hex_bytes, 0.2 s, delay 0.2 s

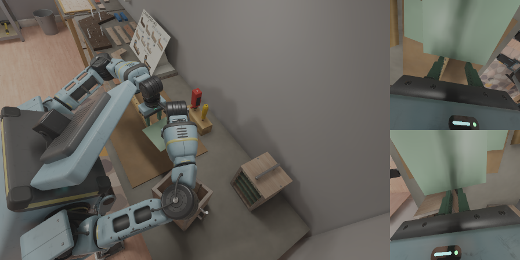R -6 740 479, 1 100 -3, 75 1 66, 14. L -114 740 601, -1 100 1, -75 0 -67, 50. Base. Camera 944, 9 79 60, 99 -11 0

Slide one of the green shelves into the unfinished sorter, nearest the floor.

800800800800800800DE58008008008008008008C07E569279E
